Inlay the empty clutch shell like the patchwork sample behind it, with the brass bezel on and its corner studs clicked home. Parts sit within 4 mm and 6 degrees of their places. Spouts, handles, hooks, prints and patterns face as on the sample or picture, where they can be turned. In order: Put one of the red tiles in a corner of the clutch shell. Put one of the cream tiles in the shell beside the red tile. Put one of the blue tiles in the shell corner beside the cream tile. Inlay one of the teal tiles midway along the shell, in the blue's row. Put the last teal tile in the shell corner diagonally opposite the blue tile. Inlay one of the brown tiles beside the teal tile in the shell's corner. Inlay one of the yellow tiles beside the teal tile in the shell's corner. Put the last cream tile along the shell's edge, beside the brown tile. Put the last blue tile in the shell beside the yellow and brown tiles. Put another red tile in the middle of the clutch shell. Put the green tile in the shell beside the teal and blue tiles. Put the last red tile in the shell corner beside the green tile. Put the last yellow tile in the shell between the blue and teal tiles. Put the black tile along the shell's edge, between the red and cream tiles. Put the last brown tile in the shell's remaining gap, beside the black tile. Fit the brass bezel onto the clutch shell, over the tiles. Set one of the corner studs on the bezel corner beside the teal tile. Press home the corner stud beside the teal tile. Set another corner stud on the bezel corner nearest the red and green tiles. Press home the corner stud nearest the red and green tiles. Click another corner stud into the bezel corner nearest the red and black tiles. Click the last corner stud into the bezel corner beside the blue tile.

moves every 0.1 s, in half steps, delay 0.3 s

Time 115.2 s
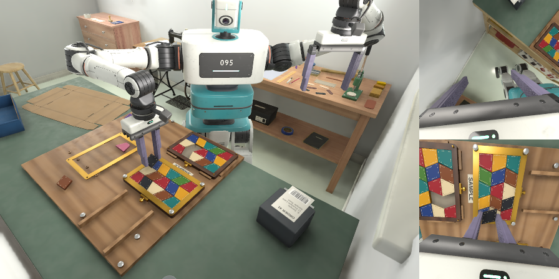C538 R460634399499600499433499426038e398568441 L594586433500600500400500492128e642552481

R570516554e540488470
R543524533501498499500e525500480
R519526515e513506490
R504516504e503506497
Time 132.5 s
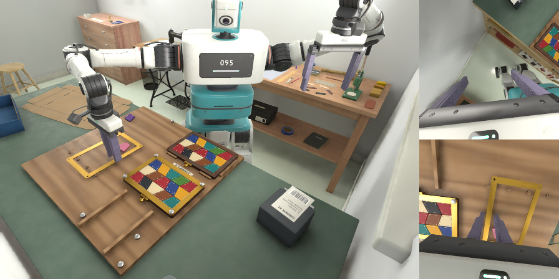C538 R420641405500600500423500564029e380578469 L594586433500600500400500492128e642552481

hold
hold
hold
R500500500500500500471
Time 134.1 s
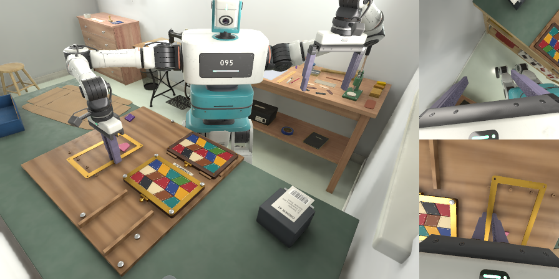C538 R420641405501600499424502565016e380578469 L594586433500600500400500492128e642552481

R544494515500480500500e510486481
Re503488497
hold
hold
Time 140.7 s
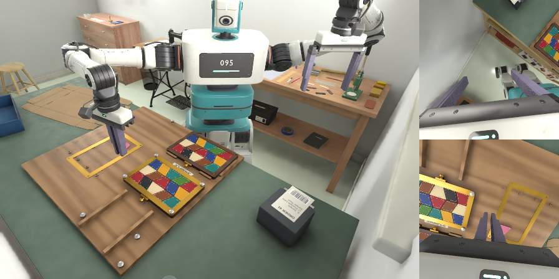C538 R427633401500600500412500548021e383574462 L594586433500600500400500492128e642552481

hold
hold
B500500499
B500500489
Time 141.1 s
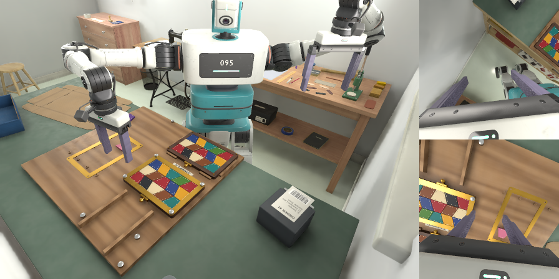C538 R427633398500600500412500548080e384574459 L594586433500600500400500492128e642552481

B500500471
R497500503 B500500455
L496500499 B500500447
B500500449
B500500460
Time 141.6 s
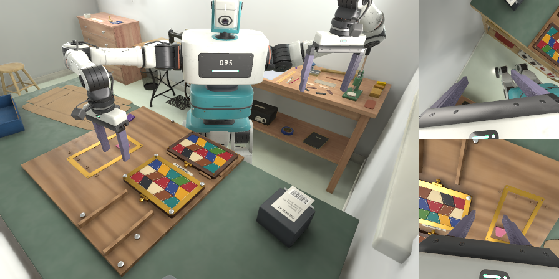C538 R423633402500600500414500551080e382574464 L591586430500600500400500496128e640552476

R501500499 B500500479
L503500500
R503500497 L504500501
R501500499
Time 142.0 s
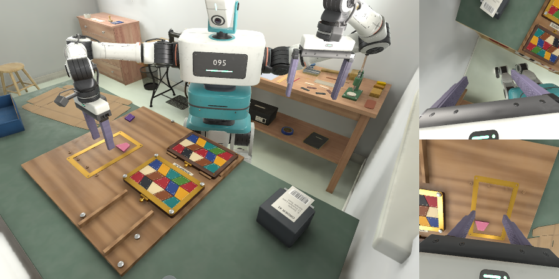C538 R406633417500600500423500564080e377574486 L577586419500600500401500512128e633552456

hold
hold
hold
R501518499
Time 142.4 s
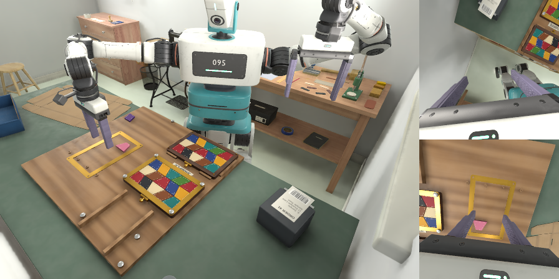C538 R407633417500600500423500564080e377574485 L578586419500600500401500512128e634552457

R501536499
R500538500
R500528500
R501516501
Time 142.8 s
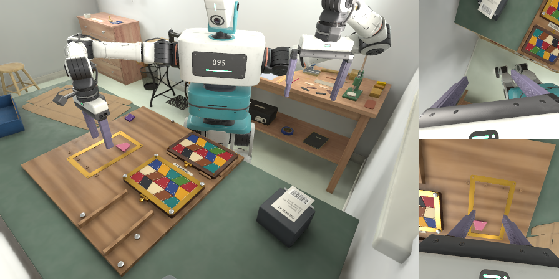C538 R407634417500600500423500564080e377574485 L578586419500600500401500512128e634552457

hold
hold
hold
hold
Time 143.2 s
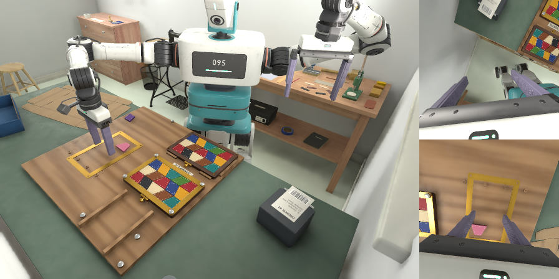C538 R407641417500600500423500564080e377576485 L578586419500600500401500512128e634552457

R500502497
R500506497
R501514499
R500518500
R500516500
R500512500499500501523
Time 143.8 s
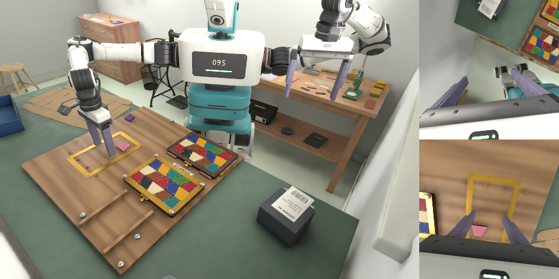C538 R407642416500600500423500564080e377576485 L578586419500600500401500512128e634552457

R500506500
hold
hold
hold
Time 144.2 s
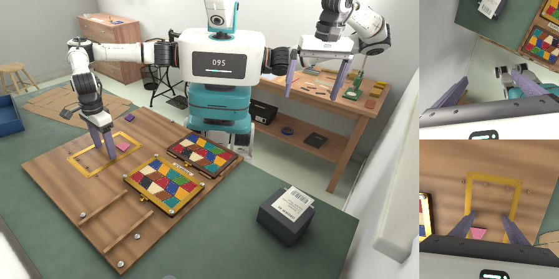C538 R407645416500600500423500564080e377577485 L578586419500600500401500512128e634552457

hold
hold
hold
R503482503
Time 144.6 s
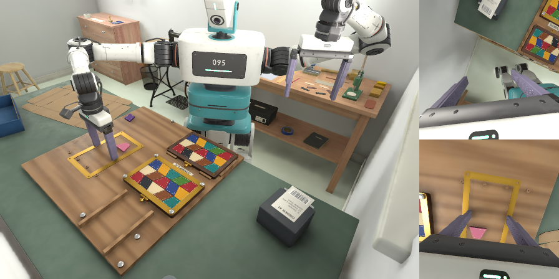C538 R407645417499600500423499564102e377577485 L577586419500600500401500512128e634552457

R502462513499500499460
R499456550499500499460
R497466586501500499460
R495480595
